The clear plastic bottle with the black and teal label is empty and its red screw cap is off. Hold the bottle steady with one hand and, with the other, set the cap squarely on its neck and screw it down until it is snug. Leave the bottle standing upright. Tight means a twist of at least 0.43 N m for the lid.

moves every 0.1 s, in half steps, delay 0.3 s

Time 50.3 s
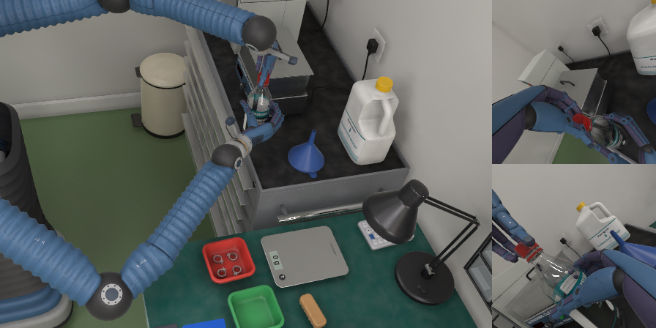C548 R543781562496500600600500504070t514497645i523582642m506583642r490585637e451805412 L543752560500600500472500404041t515487645i523432643m506432642r490431638e432721604

Lt500490501i499508498
L496498502
Rt501526503m499490499 L496498502500504500500t501490500i499508498m500504498r500501500
L496498502500522500500
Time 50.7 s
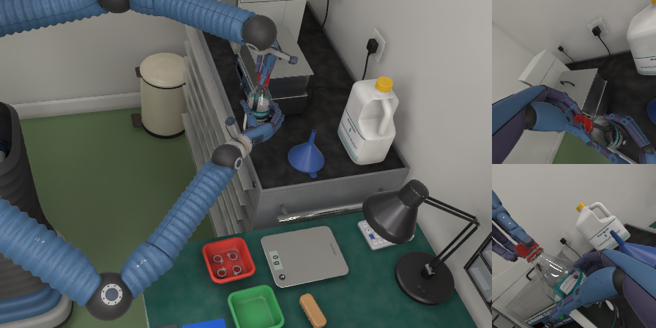C548 R543781562496500600600500504070t514497645i523582642m506583642r490585637e451805412 L543751560500600500472500404037t515486645i523434642m506434643r490439638e432721604

L494498502500546500500t501490500
L494498502498570500500t501489501e485504568
L494498504498584500500t500488501i499509498m500505499
L494498504498592500500t500487501i499510497
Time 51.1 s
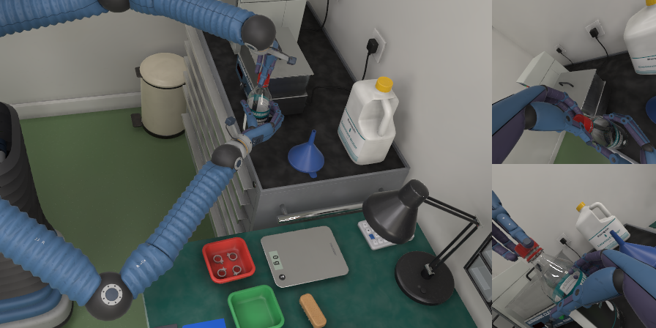C548 R543781562496500600600500504068t515499646i523582642m506583642r490585637e451805412 L543751561500600500465500406035t515484645i523434642m505434642r490440638e432721606

L494500502498594500500t500486501i499511497m500506498e481534576
L496500502498594500500
L496500504498592500500
L496498504498592500500e492546540
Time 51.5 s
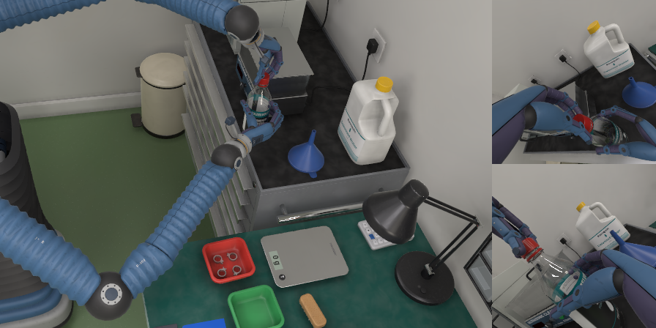C548 R542781562496500600600500504069t514498646i523582642m505583643r490585637e450805412 L542752561500600501419500441034t515483645i523434643m505434643r490440638e427722624

L496500504498594500500
L496500504496594500500
L500506504496592502500
L502500504498592502500
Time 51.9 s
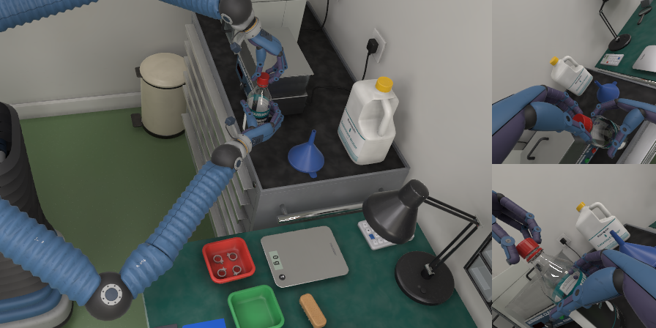C548 R543781562496500600600500504069t515498646i523582642m505582643r490584637e450805412 L542752561500600501400500505034t514483645i524434643m505434642r490440638e424729636

R498496500 L500500502498594500500
L498500502498594500500e533516428
L498498502500592502500
L498498500500578502500
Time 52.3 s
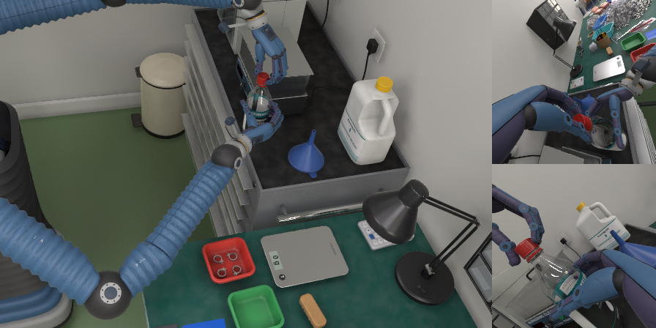C548 R543781563496500600600500504069t514498646i523582642m506582643r490584637e450804412 L542752562500600501426499567033t514483645i524434643m505434642r490440638e426739635

L498498500500562500500t501490500i499508497m500504498
L496498502500542500500t500497500i500503499m500501499
R496496504 L494496502502524502500t500501500i500499500m500499500
L494496502502512502500r500499500
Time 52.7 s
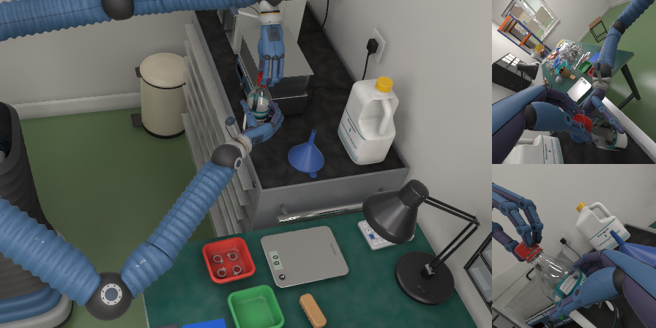C548 R543781562496500600600500504069t515498646i523582642m506582643r490584637e451805412 L543752562500600500482500598033t514483645i524434643m505434642r490440638e432739620

Li500499500m500499500r500498500
Lt500500501i500499500m500499500r500498500
L494498502500496500500t500502500i500497500m500497500r500496500
L492498502500476500500t500508499i500492500m500493500r500492500
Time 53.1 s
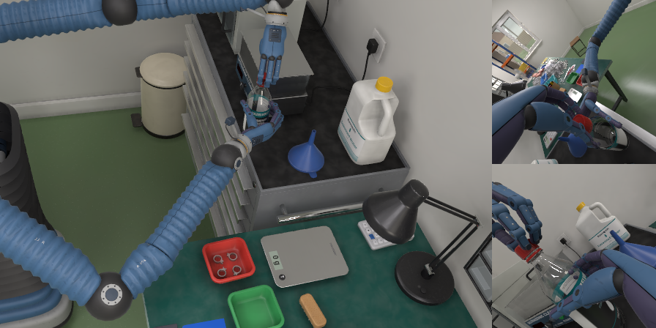C548 R543781562496500600600500504069t515498646i523582642m505582643r490584637e451805412 L543752562500600500504500600037t514485645i524433643m505433642r490440638e434736611

R496496502 L492498502500454500500t501510498m500493500r500488500e487522558
L494496502500432498500t501507499i499495500m501495500r500489500e479520578
L494496498500418498500t501501500
L494496496498410498500t500498500
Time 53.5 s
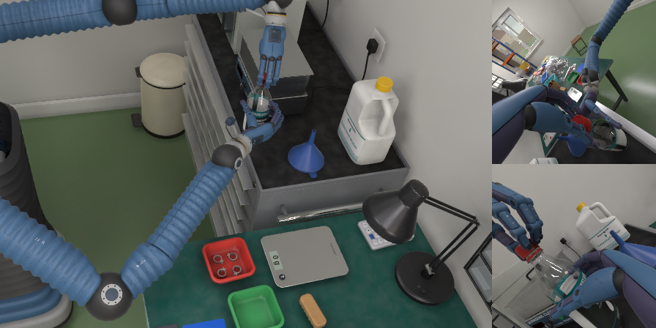C548 R543781562496500600600500504069t515498646i523582642m505582643r490584637e451805412 L542752562500600500497500600044t514488645i524429643m505429642r490435638e433738614

L494496496498408498500e477488556
L496496496498408498500
L498496496498410498500
L498496498498410498500e496462500
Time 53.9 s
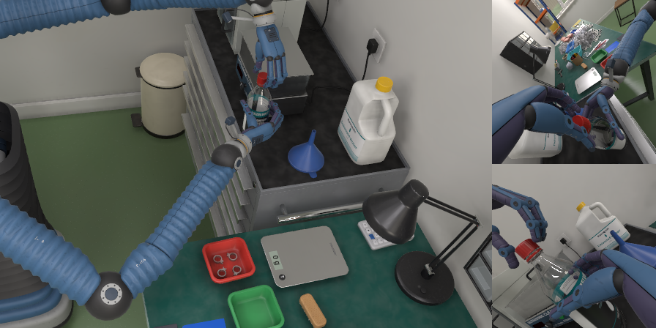C548 R542781562496500600600500504069t515498646i523582642m505582643r490584637e450805412 L542752562500600501444499583054t515494644i523424643m506424643r490424638e428740632

Re506490502 L498496498500410500500
L498496498500410500500
L500492496502410498500
L500498498502410500500e519466434
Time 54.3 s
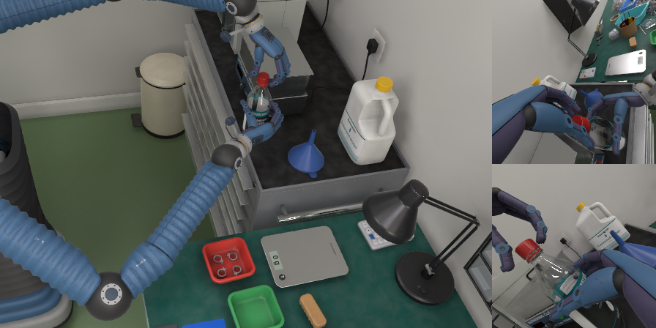C548 R543781562496500600600500504069t515498646i523582642m505582643r490584637e451805411 L542752561499600500407499538053t515493644i523424643m506424643r490424638e423732638

L500498500502412500500
L500494502502424500500
L500494500502440500500
L498494500502466500500
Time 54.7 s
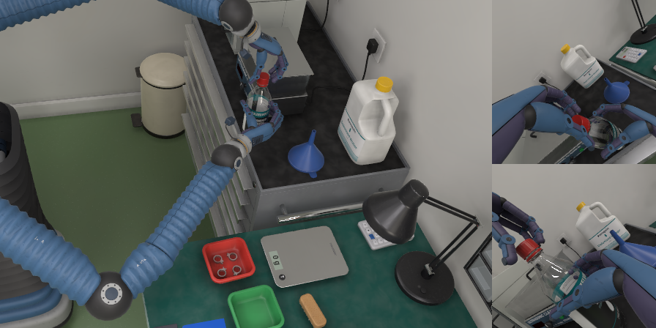C548 R542781562496500600600500504069t515498646i523582642m505582643r490584637e451804411 L542753560500600499407499464053t515493644i523424643m506424643r490424638e425723630

R496496504
Rt500524502i499481497m501491498r499494500
L496496502
Lt500499500i500503500m500502500r500502500
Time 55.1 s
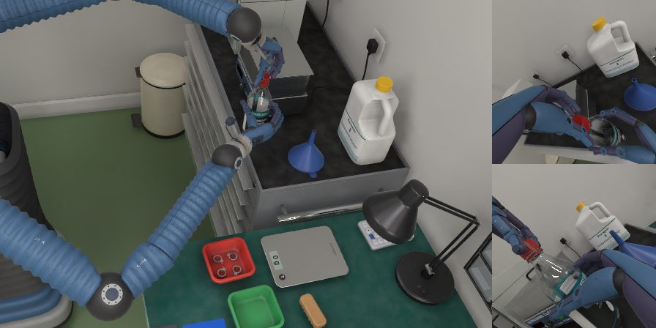C548 R543781562496500600600500504069t515498646i523582642m505582643r490584637e451804411 L543752560500600499431500428053t515493644i523424643m506424643r490424638e428720619

L496496498t500495500i500506499m500506499r500506500
L496496496
R496496502 Lt500495501i500505500m500505500r500506500
L496496500t500495500i500504500m499500500r500506500
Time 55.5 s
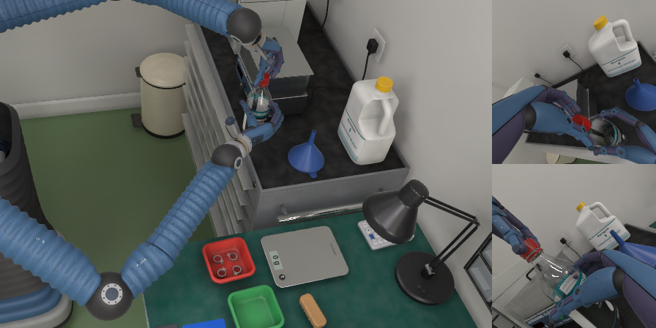C548 R543781562496500600600500504071t514496645i523582643m506583643r489584638e451804411 L543752560500600500431500428053t515492644i523425643m506425643r490424638e429720619

Lt500495500i500504500m500499500r500506500
R498496502 L496498500t500496500i500505500r500506500
Lt500495500i501500500r500506500
Lt500490500i499505498m500503499r500499500
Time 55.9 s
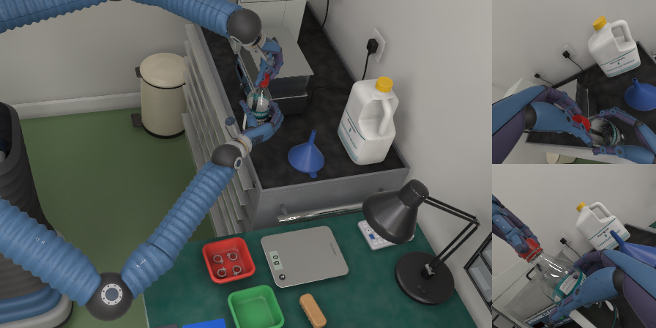C548 R542781562496500600600500504071t514496645i523582643m506583643r489585638e451804411 L543752560500600500431500428040t515486645i523432642m506430642r490433638e429720618

Lt501478500i498512496m500507498
R496496502 L496496500500502500500t501468499i498519494m500511497
L494496502500520500500t501469498i498520493
L494496502500538500500t501469497i497522493m500515496r500502500e494510528
